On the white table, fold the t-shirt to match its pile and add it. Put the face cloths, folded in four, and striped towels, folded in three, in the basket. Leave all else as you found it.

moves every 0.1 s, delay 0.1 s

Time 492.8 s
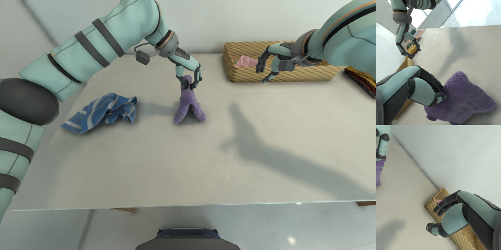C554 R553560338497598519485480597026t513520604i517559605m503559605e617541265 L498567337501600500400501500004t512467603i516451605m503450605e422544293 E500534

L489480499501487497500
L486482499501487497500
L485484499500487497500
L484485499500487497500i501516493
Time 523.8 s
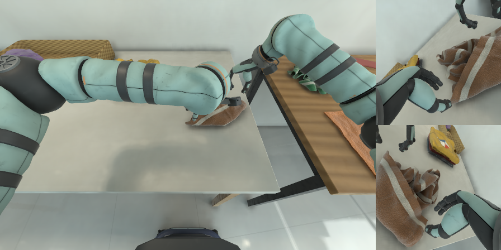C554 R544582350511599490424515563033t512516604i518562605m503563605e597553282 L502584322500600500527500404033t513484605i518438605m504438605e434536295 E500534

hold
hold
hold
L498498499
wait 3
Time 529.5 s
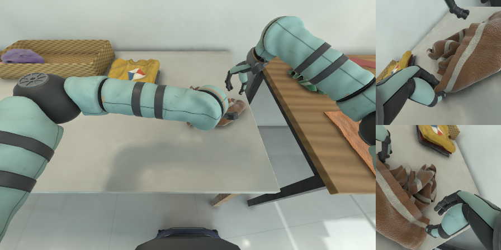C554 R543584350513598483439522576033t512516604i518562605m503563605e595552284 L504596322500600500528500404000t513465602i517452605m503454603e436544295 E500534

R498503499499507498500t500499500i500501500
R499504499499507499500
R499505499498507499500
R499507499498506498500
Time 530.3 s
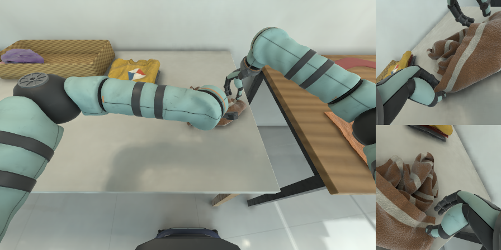C554 R542592350514596476454528584035t512516604i518563605m503563605e594553285 L504596322500600500528500404000t513465602i517452605m504454603e436544295 E500534

R499508498
R499503499
hold
hold
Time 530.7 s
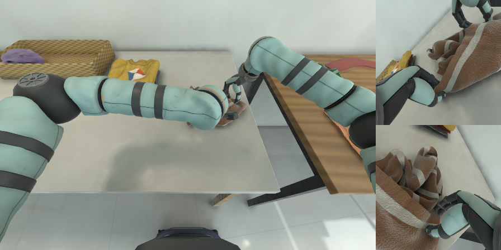C554 R542596350513596476454528585034t512516604i518563605m503563605e594555284 L504596322500600500528500404000t513465602i517452605m504454603e436544296 E500534

R500499498t501500500i500499500
Rt500502500i500498500m500498500
R500499498t501505500i500496500
R500499498t501511498i500493499m500496499
R501499497t501517496i500489497m500494498
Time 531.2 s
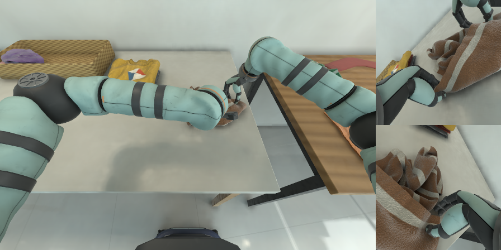C554 R542596350513596476454528585029t513519604i518560605m503561605e594555284 L504596322500600500528500404000t513465602i517452605m504454603e436544296 E500534

Rt501518495i500488497m500492498
R500498498t501512497
R500498497t499490503i500506502m500503501
Rt499485505i500510503m500504502
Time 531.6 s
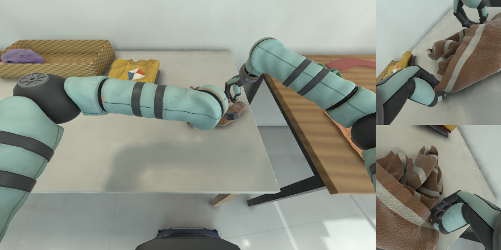C554 R543596349513596476454528585002t514536600i518548602m503553603e595555284 L504596322500600500528500404000t513465602i517452605m504454603e436544295 E500534

R500499498t499488503i500507502m500503501
R500499498m500500501
R500499497t500499500i500499500m500498500
hold
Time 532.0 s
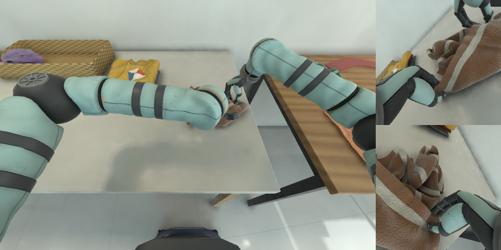C554 R543596349513596476454528585022t513523604i518557605m503557605e596555283 L504596322500600500528500404000t513465602i517452605m504454603e436544295 E500534

Rt500503500i500498500m500498500
R500499497t500504500i500496500m500495500
hold
Rt500503500i500496500m500495500
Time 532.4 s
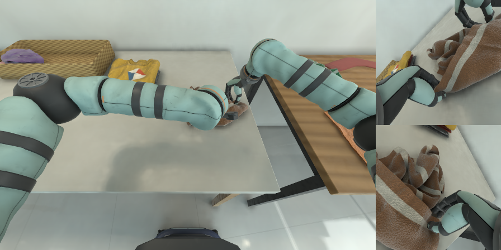C554 R543596348513596476454528585017t513524604i518554605m503554605e596555283 L504596322500600500528500404000t513465602i517452605m504454603e436544295 E500534

Rt500503500i500496500m500495500
Rt500503500i500496500m500495500
Rt500503500i500496500m500495500
Rt500503500i500496500m500495500
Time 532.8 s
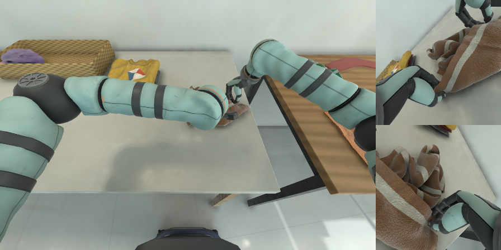C554 R543596348513596476454528585007t513528604i518549605m503547605e596555283 L504596322500600500528500404000t513465602i517452605m504454603e436544295 E500534

Rt500504500i500495500m500495500
Ri500495500m500495500
Rt500504501i500495500m500494500
Rt500504500i500495499
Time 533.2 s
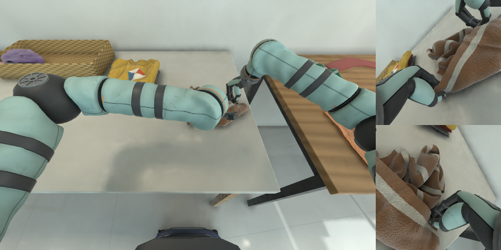C554 R543596348513596476454528585000t513532604i518544606m503541606e596555283 L504596322500600500528500404000t513465602i517452605m504454603e436544295 E500534

Rt500505500i500495499
Rt500507499
hold
R499496499t500508498i499497499m500498499
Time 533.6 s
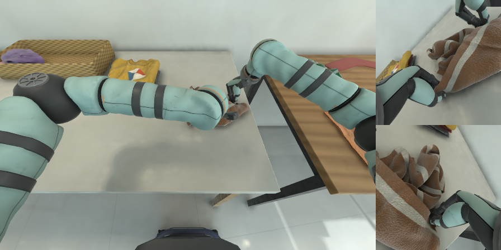C554 R543596348513596476454528585000t513533606i518541605m503539606e596555283 L504596322500600500528500404000t513465602i517452605m504454603e436544295 E500534

R499492500t501510497i499494498m501497498
R498489500t501507497i499497498m500500498
R498487500t501504498i500499499m500502499
R499487500501501501500t500496499i500507500m500509500
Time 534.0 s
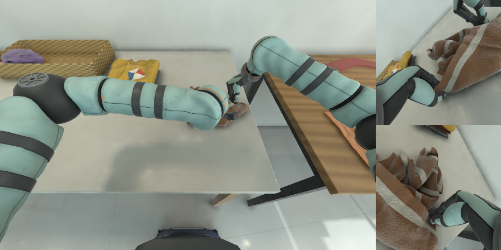C554 R543594348513596476454528585000t512535605i518542605m503539605e595553284 L504596322500600500528500404000t513465602i517452605m504454603e436544295 E500534

R499488500501502501500t500499500i500502500m500505500
R500490499501504500500t500494500i500506500m500508500
R500491499501505500500t500497500i500503500m500503500
R499491499502505500500t500495500i500506500m500506500
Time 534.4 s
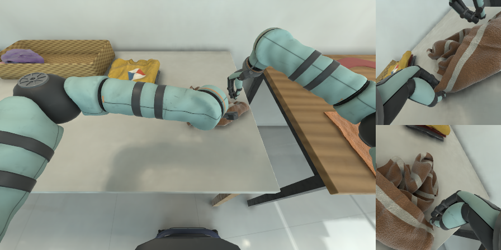C554 R543589349511597476458526587003t512531605i518547605m503547605e596551283 L504596322500600500528500404000t513465602i517452605m504454603e436544295 E500534

R499492499502506501500t500498500i500502500m500502500
R500492499502506501500t500496500i500504500m500504500
R501492498502506500500i500502500
R501493498502506500500t500496500i500504500m500504500
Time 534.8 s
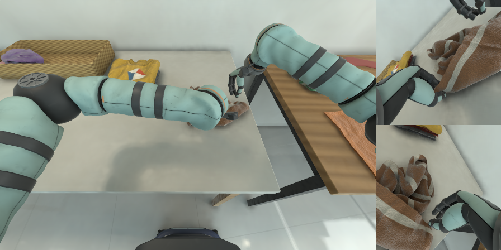C554 R543586349508597478465523591011t512528605i518551605m503551605e597550283 L504596322500600500528500404000t513465602i517452605m504454603e436544295 E500534

R500494498501505501500i500502500m500502500
R500494499501505501500t500496500i500504500m500503500
R501494499502506500500
R501494498502506500500t501497500i500503500m500504500
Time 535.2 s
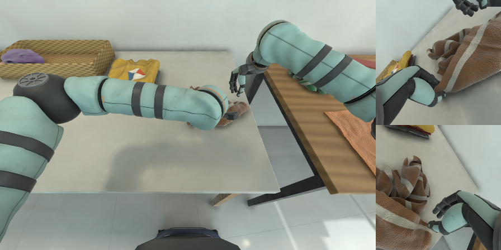C554 R543585349506598480473521594019t512523605i518555605m503555605e598548282 L504596322500600500528500404000t513465602i517452605m504454603e436544295 E500534

R501494498502505500500i500502500
R502495498502505500500t500497500i500503500m500503500
R502496498502506501500
R502496497502506501500t500497500i500503500m500503500
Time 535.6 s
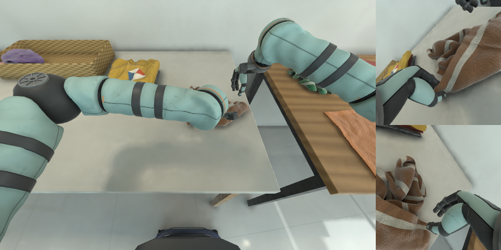C554 R544583348504598482481518597025t513521605i518558605m503558605e600547281 L504596322500600500528500404000t513465602i517452605m504454603e436544296 E500534

R502497497501506500500
R502497498501505500500t500497500i500502500m500503500
R502497498502504500500i500502500
R501498498501503500500
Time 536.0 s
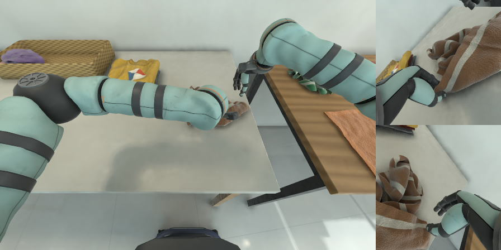C554 R546582348501599484490516598031t513518605i518561605m503562605e601547280 L504596322500600500528500404000t513465602i517452605m504454603e436544296 E500534

R500498498500502500500
hold
R500498499
hold
hold
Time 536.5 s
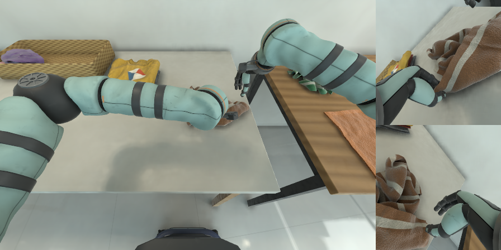C554 R546582348501599485492515598033t512517605i518562605m503562605e601546280 L504596322500600500528500404000t513465602i517452605m504454603e436544296 E500534

R499497498501500500500 L500495497
R500495498502499500500 L500491496501501500500
R501493498503497500500 L500486495503501501500e500497500
R501491499504496501500 L501482493504502501500
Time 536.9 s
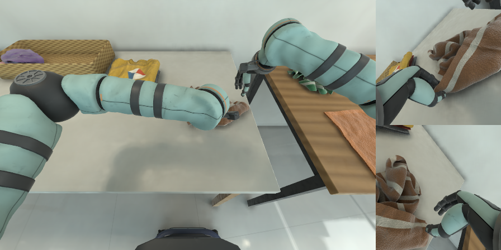C554 R547581347501599487490513599033t512517605i518562605m503562605e603546279 L504592321499600502527502404000t513465602i517452605m504454604e436542295 E500534

R501491499504496501500 L501480491504502501500
R501491498505496500500 L501478491504502501500
R501490498505496500500 L501477490504503501500
R501491498504496500500t500499500 L501477488505503501500
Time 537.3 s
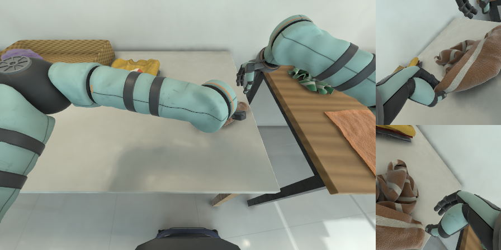C554 R547578348501600495484506598033t512517605i518562605m503562605e605546277 L505584318498600508523509403000t513465602i517452605m504454604e436535295 E500534

R500492498502497501500 L501477488505503501500
R501492497501497501500i500501500 L502478488505503501500
R501492497501497500500 L501478487506502501500
R500493497502497500500 L501478486506502501500
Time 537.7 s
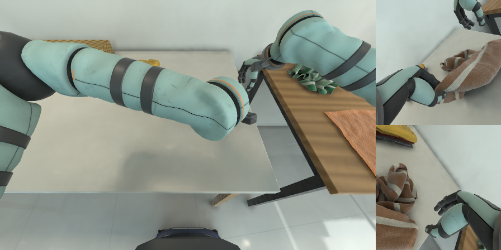C554 R548575347500600497479503598034t512516604i518563605m503562605e606546276 L505575313497599516519516403000t513464602i517452605m504454604e437528294 E500534

R500493496502497500500 L501478485505503501500
R500494495501497500500m500501500 L501479485505503501500
R500495495501498500500 L501482486505503501500
R500495496501498500500 L501485487504502501500e504482494
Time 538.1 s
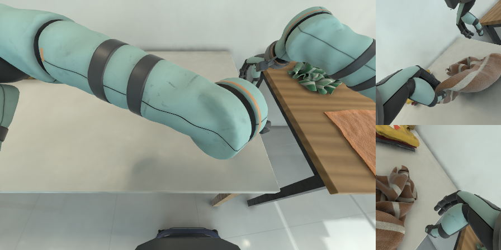C554 R548573346500600499475501597034t512516604i518563605m503563605e608545275 L506566307497597526514526404000t513464602i517452605m504454604e440515291 E500534

R500496497501498500500 L500488490503501501500i500513495e503480492
R499497497 L500491493502501501500e502486494
L500495496501501500500
R499498499 L499497498t501486494
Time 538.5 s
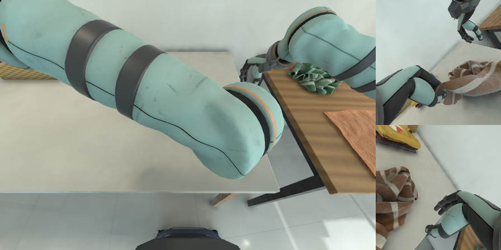C554 R548573345500600500473500596034t512516604i518563605m503563605e609545274 L507563305496596529512529405000t514464602i517452605m504454604e441509288 E500534

hold
hold
hold
R497499496500499501500
R495501492500497500500
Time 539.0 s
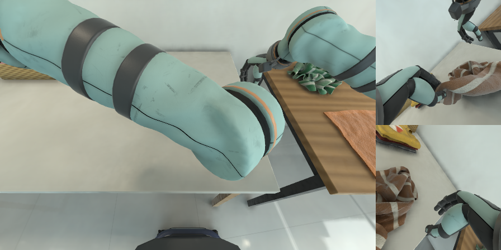C554 R548572345500600500473500596034t512516604i518563605m503563605e609545274 L506563305496596529512529405000t514464602i517452605m504454604e441508287 E500534

R493503488500496500500
R492505485500495500500
R491508483500493500500
R489510482500492500500
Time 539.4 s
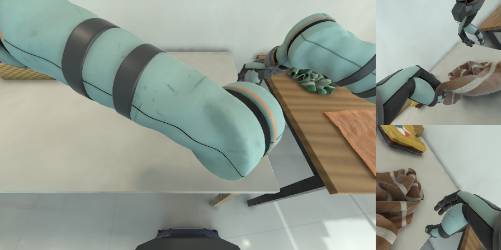C554 R546575340500600500466500594034t512516604i518563605m503563605e611547272 L506563305496596529512529405000t514464602i517452605m504454604e441508287 E500534

R489512482500492500500
R490513483500493500500
R491515484499493500500
R491515485498493500500
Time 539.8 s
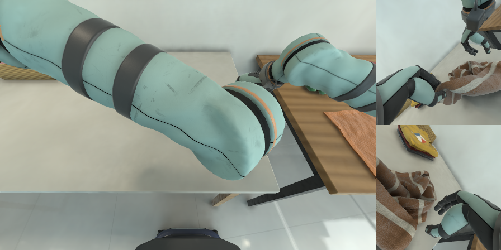C554 R541581333500600501456499590034t512516604i518563605m503563605e613550270 L506563305496596529512529405000t514464602i517452605m504454604e441508288 E500534

R491517487498493499500
R492518489498494499500
R495517493
R499516497
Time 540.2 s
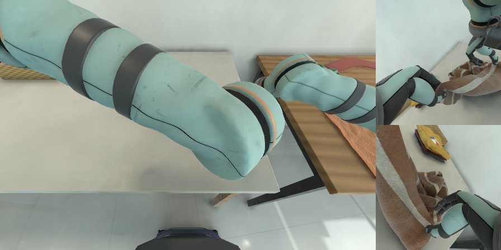C554 R538590327501600498447502585034t512516604i518563605m503563605e613554269 L506563305496596529512529405000t514464602i517452605m504454604e441508288 E500534

R500512499500499500500
R499508499
R499503499
hold
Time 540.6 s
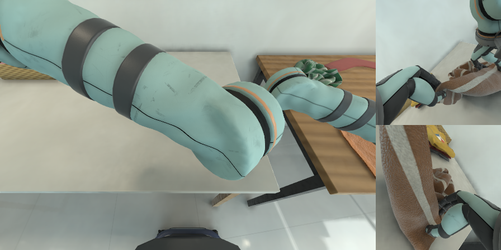C554 R538595327501600498446502584034t512516604i518563605m503563605e613556269 L506563305496596529512529405000t514464602i517452605m504454604e441508288 E500534

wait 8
Rt500501500i500499500m500499500
Rt500503500
Rt500501500i499500500
Rt500501500
Rt501507499i500495500m500497500
Rt500502500i500497500
Rt500505500i500497500m500498500
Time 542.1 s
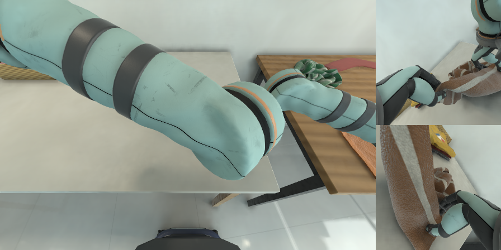C554 R538595327501600498447502584030t513519604i517562605m503562605e613557269 L506563305496596529512529405000t514464602i517452605m504454604e441508288 E500534

Rt500498500i501500500
Rt500499500i500499500m500499500
Rt500501500
R499499499t500508498i500496499m500498499
Rt500501500i500498500m500498500
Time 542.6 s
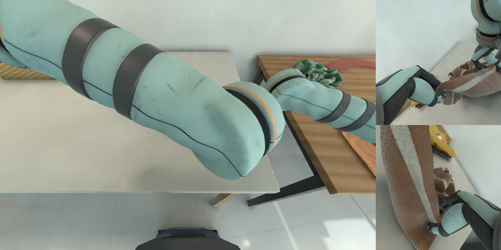C554 R538595327501600498447502584025t513521604i518558605m503559605e613557269 L506563305496596529512529405000t514464602i517452605m504454604e441508288 E500534

Rt500505499i500496500m500498500
R499498499t501511497i500492498m500496499
Rt502518494i499488496m500494498
Rm500494498
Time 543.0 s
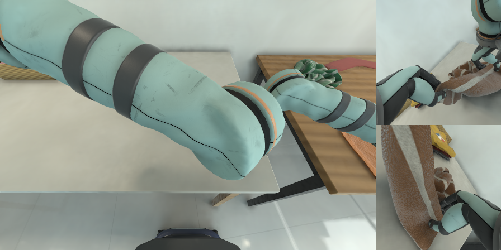C554 R538595327501600498447502584007t514533602i518550603m503554604e613557269 L506563305496596529512529405000t514464602i517452605m504454604e441508288 E500534

Ri500493498
Rt501509497i500493498m501497500
Rt501510497i500492498m501497500
Rm500497500
Rt501511496i499490497m500496499
Rt501512495m500496499
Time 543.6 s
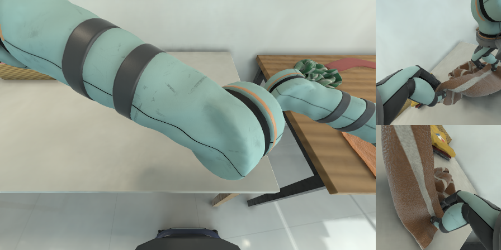C554 R538595327501600498447502584002t514534602i517549604m504549604e613557269 L506563305496596529512529405000t514464602i517452605m504454604e441509288 E500534

Rm500496499
Rt501513495i500489497
R499499499m500496499
Rt501514495i500489496
Rt501515494i500488495m500495498
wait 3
R499493498501501500500 L497496500
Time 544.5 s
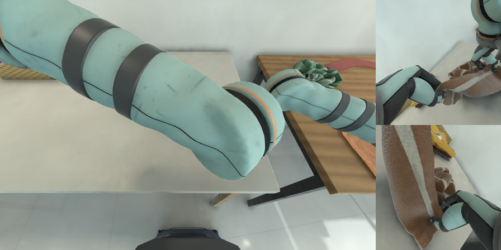C554 R538595327501600498447502584001t514534603i519548604m503548604e613557269 L506563305496596529512529405000t514464602i517452605m504454604e441509288 E500534

R498487497502502500500 L494493502501501500500
R497480496504504501500 L491490503501502500500
R496473494505505502500i498489496 L489487504501503500500
R495468493506505503500 L486484506502503500500
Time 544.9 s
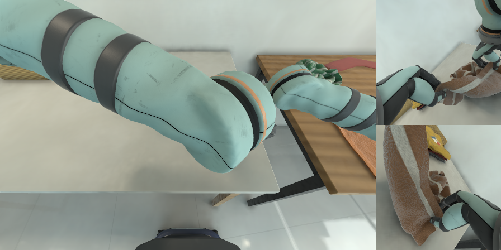C554 R537589326499600502450498587001t513534603i519548604m503548604e613555269 L504560306497595530510530405000t514464602i517452605m504454604e438508287 E500534

R494465493506506503500t502516493m501495498 L485482507502504500500
R495463494506506503500 L485481507502504500500
R495463494507506503500 L485480507502504500500
R495463494507506503500 L485479507502504500500
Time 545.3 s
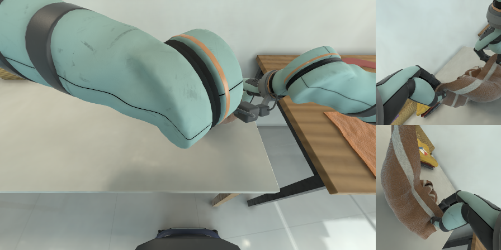C554 R535572324495599513460486590001t513534603i518548605m504548604e614546268 L497551310499595533503533406000t514464602i517452605m504454604e425510286 E500534

R494463495506506503500 L485479507502504500500e477511499
R494464497506506503500 L486478507502504500500
R495464497507506502500i499488495 L486478507502503500500
R495464497507505502500 L487478506503503500500
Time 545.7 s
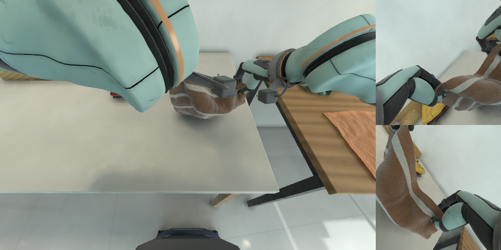C554 R533560324493597522468477592001t513535603i518548605m504548604e613541269 L492544314501594535498535406000t514464602i517452605m504454604e418512286 E500534

R495463498506504502500 L487477506504503500500m500504498
R495463499506504501500 L487476506504503500500t501486494
R494463499506504501500 L487476506504503500500
R494464498506504501500 L487476505505503500500
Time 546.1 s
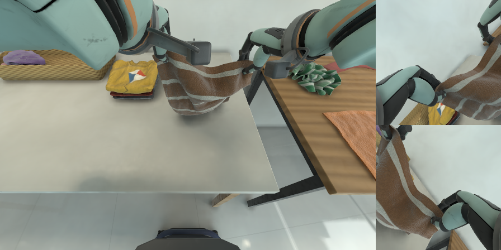C554 R531542324492594533476466591001t512535603i518548605m504548605e610531272 L486533318503592540493540409000t514464602i517452605m504454604e409513282 E500534

R495464498506504501500 L488475505505503499500
R495463498506504502500 L488474506504503499500t501486494i500514494
R494463498507504502500 L488474505504503500500e491506497
R494464498507504501500 L488473505505503500500
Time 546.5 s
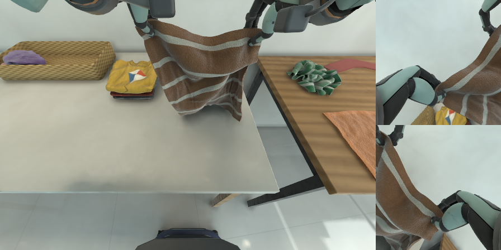C554 R529526323492590542482457589001t512535603i518548605m504548605e605523274 L481521321506589546489546412000t515464602i518452605m504455604e404514280 E500534

R495464498506504501500 L488473506505503499500
R495467498505504501500 L490474504504502499500
R496472497505503501500 L491478502503502500500t500486494
R497478498504502501500 L494483502503502500500
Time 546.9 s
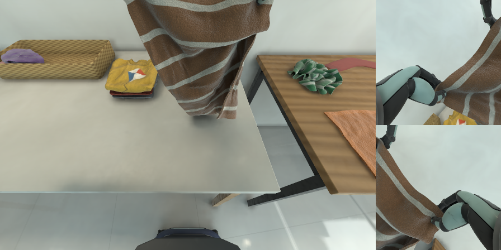C554 R527511323494587549488450586000t512535603i518548605m504549605e601515274 L476510323508586550486551415000t515464603i518452605m504455603e401513277 E500534

R498485499503502501500 L496488502
R499492499m500494497 L498493501
hold
hold
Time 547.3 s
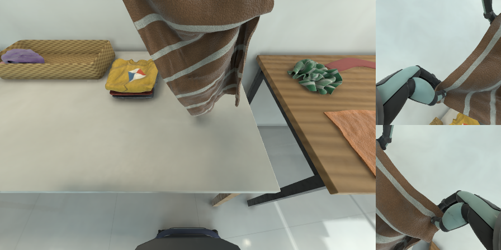C554 R526507323494585552490448585000t512535603i518547605m503549605e599514274 L475507324509585551486552416000t515463603i518452605m504455603e400513277 E500534

hold
hold
hold
R501498499 L501499498
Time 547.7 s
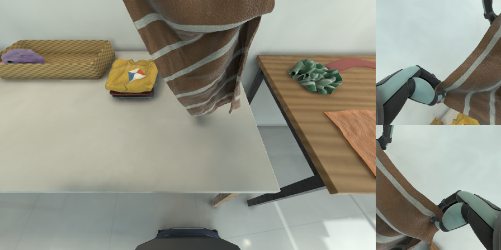C554 R526508323494585552490448585000t512535603i518547605m503548605e599514274 L475507324509585552486552416000t515463603i518452605m504455603e400513277 E500534

hold
hold
R500499498
hold
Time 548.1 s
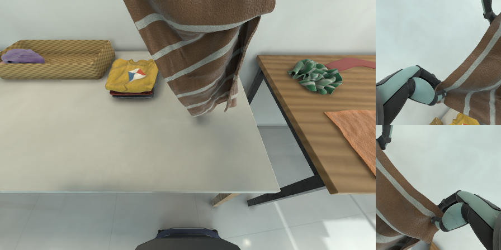C554 R527508323494585552490448585000t512535603i518547605m503548605e599514274 L475508324509585552486552416000t515463603i518452605m504455603e400513277 E500534

hold
hold
hold
hold
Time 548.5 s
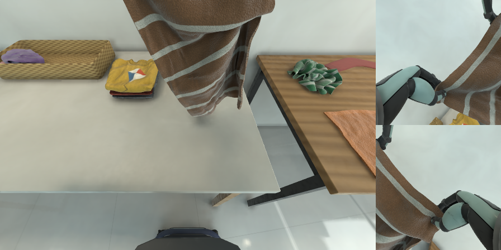C554 R527508323494585552490448585000t512535603i518547605m503548605e599514274 L475508324509585552486552416000t515463603i518452605m504455603e400513277 E500534

hold
hold
hold
hold
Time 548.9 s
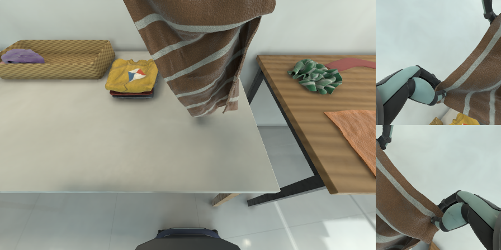C554 R527508323494585552490448585000t512535603i518547605m503548605e599514274 L475508324509585552486552416000t515463603i518452605m504455603e400513277 E500534

hold
hold
hold
hold
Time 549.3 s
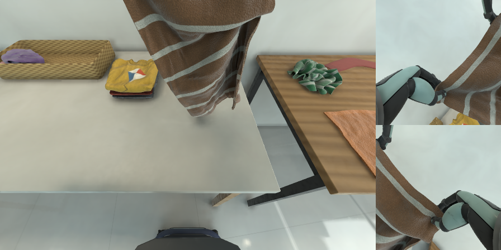C554 R527508323494585552490448585000t512535603i518547605m503548605e599514274 L475508324509585552486552416000t515463603i518452605m504455603e400513277 E500534

hold
hold
hold
hold
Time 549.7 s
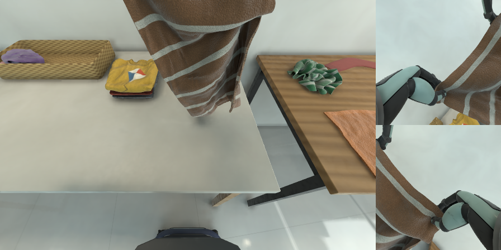C554 R527508323494585552490448585000t512535603i518547605m503548605e599514274 L475508324509585552486552416000t515463603i518452605m504455603e400513277 E500534

hold
hold
hold
hold
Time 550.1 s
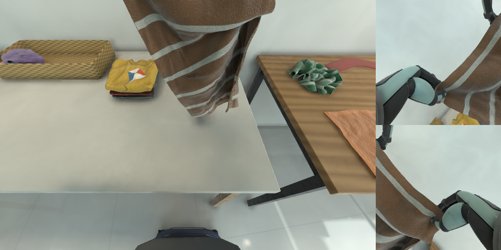C554 R527508323494585552490448585000t512535603i518547605m503548605e599514274 L475508324509585552486552416000t515463603i518452605m504455603e400513277 E500534

hold
hold
hold
hold
